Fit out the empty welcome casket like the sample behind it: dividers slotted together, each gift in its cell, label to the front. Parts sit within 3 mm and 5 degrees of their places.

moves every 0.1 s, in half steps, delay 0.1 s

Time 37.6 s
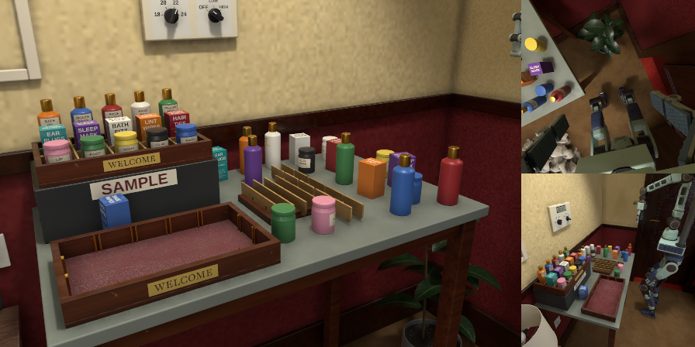C519 R650520487499600500596501528138e670419408

hold
B500501500
B501504501
B502507503
B502511504
B502515505
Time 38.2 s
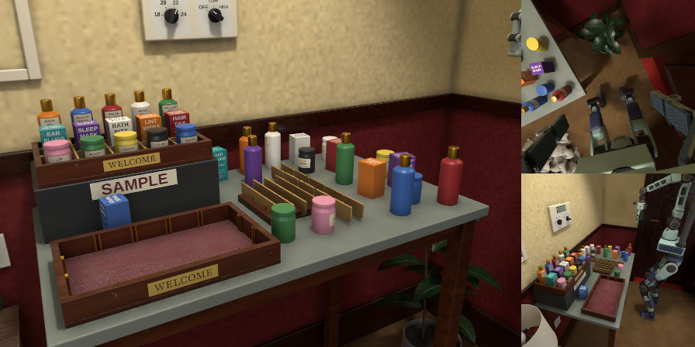C519 R647520487499600500596501529138e667419407

B503518507
B504521508
B505524509
B505527509
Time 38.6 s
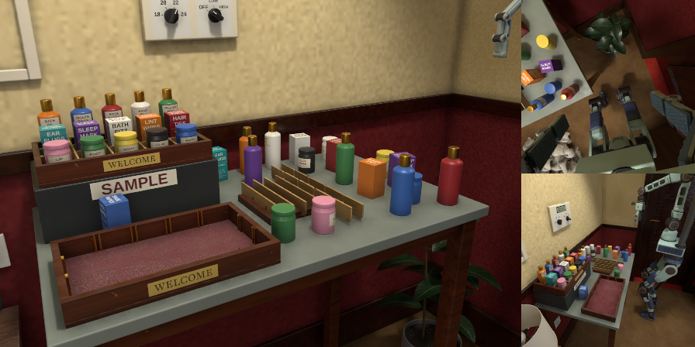C519 R637520485499600500595501531138e658419406

B506530510
B506532511
B506533512
B506535513
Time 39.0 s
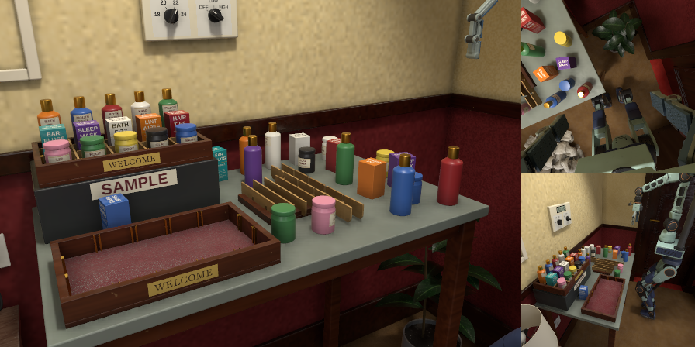C519 R620520483499600500594501534138e643419404

B507537514
B507538514
B507538513
B507538513
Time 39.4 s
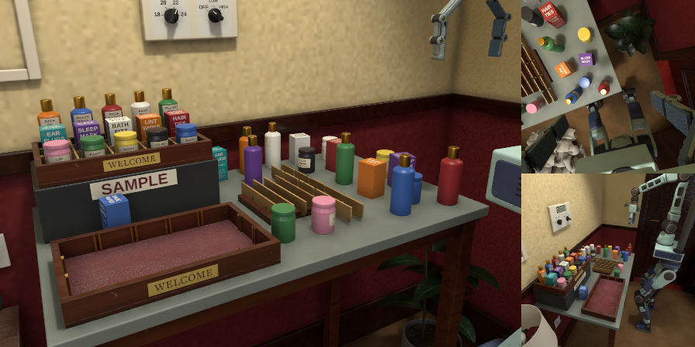C519 R600520479499600500593501538138e626419401

B507538514
B507537514
B507536513
B507535513
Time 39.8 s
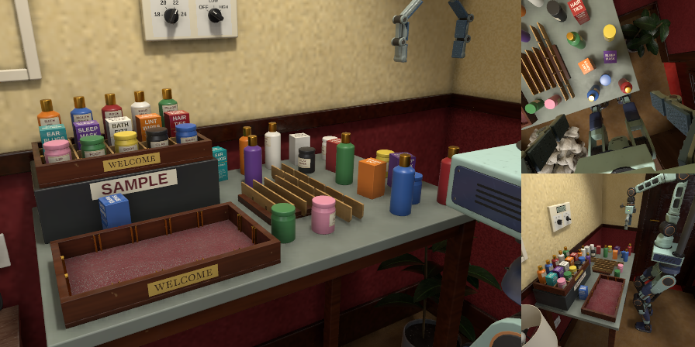C519 R580520474500600500591501541138e610419398

B506534512
B506532511
B506530511
B505528510
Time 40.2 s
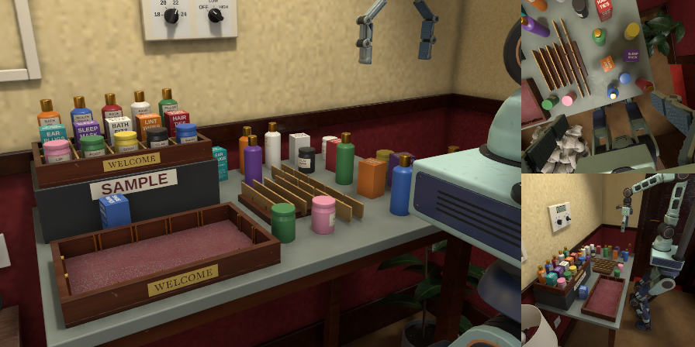C519 R562520469500600500589501545138e595419394

B504525509
B504522508
B504519507
B503516506
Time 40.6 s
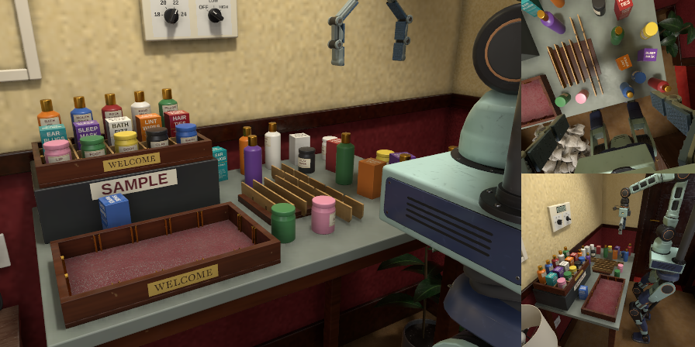C519 R550520465500600500588501547138e585419391

B502512504
B502509503
B501505502
hold
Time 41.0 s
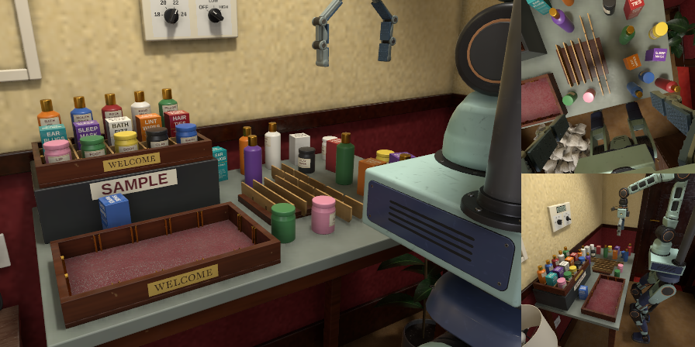C519 R544520463500600500588501548138e581419390

hold
hold
hold
hold
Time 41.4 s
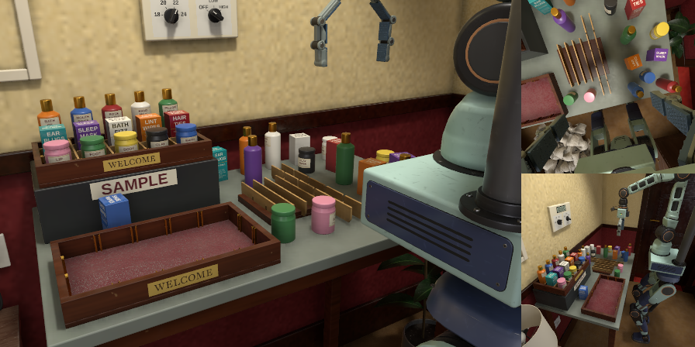C519 R544520463499600500588501548138e581419390

R496510504500500500460
R491522509500500498460
R482540518500500498460
R473558523500500500460
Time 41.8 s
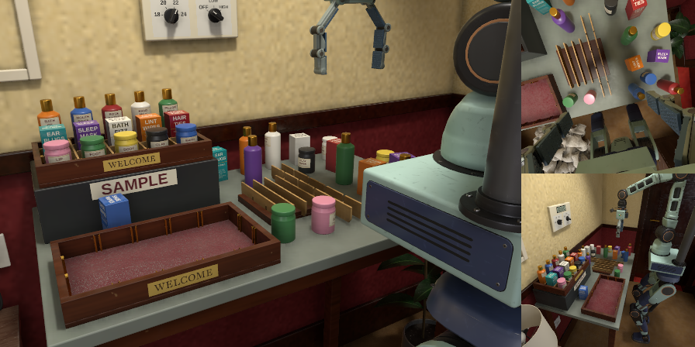C519 R542525465500600500588500548115e577419394

R469582527500500502460
R467602531500500500460
R467620531502500500460
R467632531502500502460
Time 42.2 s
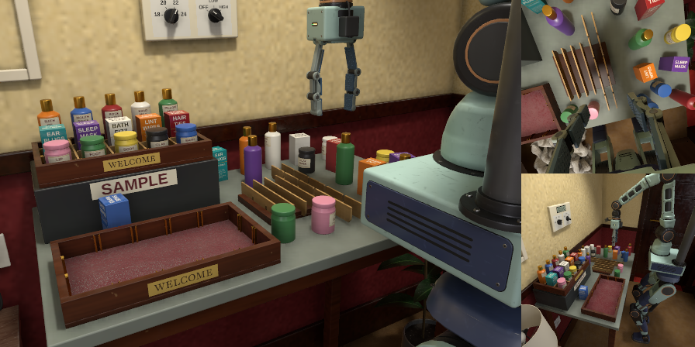C519 R535547472501600499588500548057e561422409

R467626529502500502460
R467610531502500502473
R469588529
R471570525
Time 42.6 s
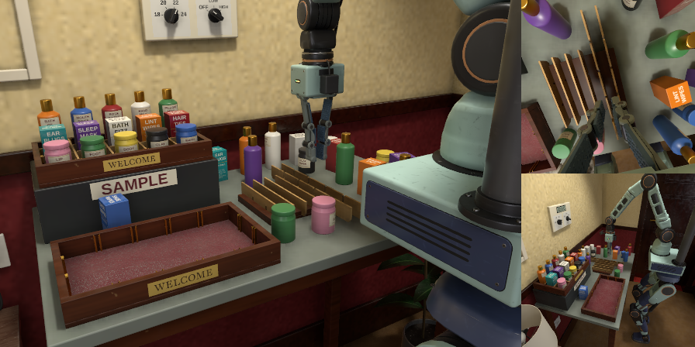C519 R528571478500600499588500548016e546433426

R478546520
R485526513
R493512505
hold
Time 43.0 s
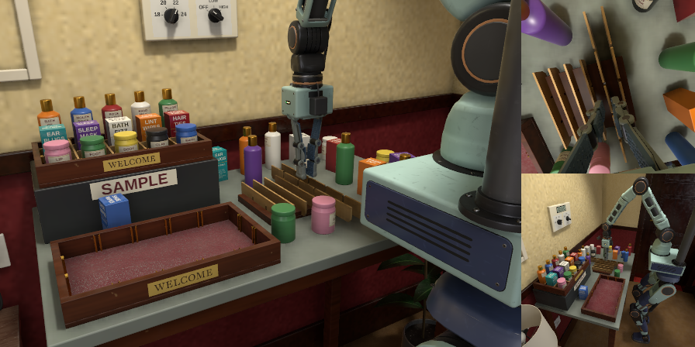C519 R525578481500600500588500548016e541438432

hold
hold
R502514500
R502530500
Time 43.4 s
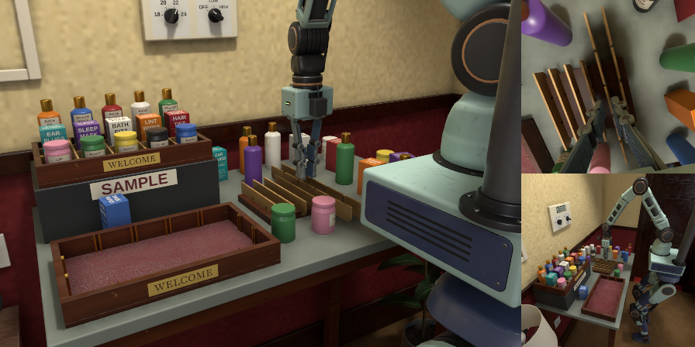C519 R525579481500600500588500548016e541438432

R502538500
R502536502
R502520500
R500506500
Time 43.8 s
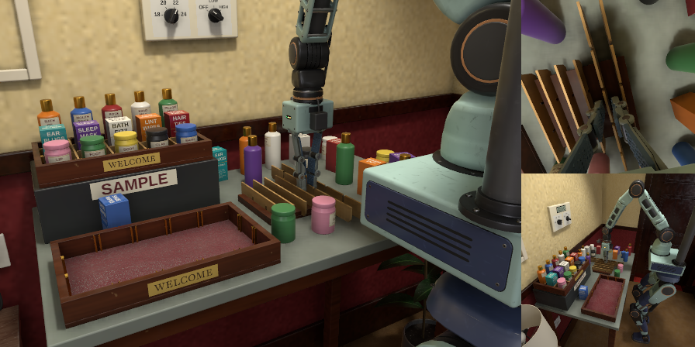C519 R525586481500600500588500548016e539442437

hold
R500500500500500500484
hold
hold
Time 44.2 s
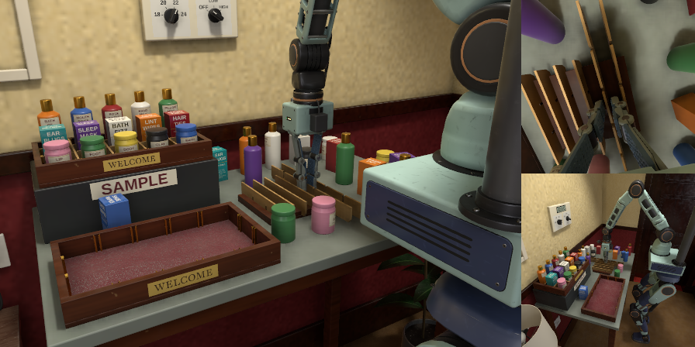C519 R525586481500600500588500548006e539442437

hold
hold
hold
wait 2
R500478500
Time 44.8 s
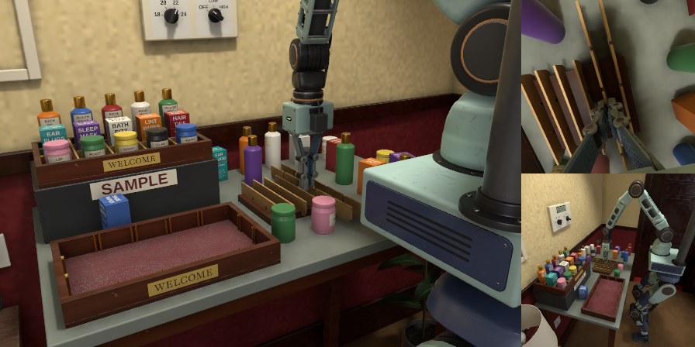C519 R525586481500600500588500548003e539442437

R500452500
R500418500
R500392500
R498380498
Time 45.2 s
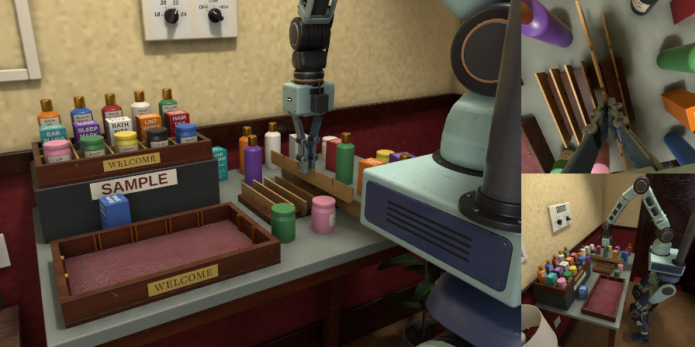C519 R525570481499600500588500548003e545433427

R493378493500496498500
R476382479500484498500
R456392461498472498500
R437424445498460498500
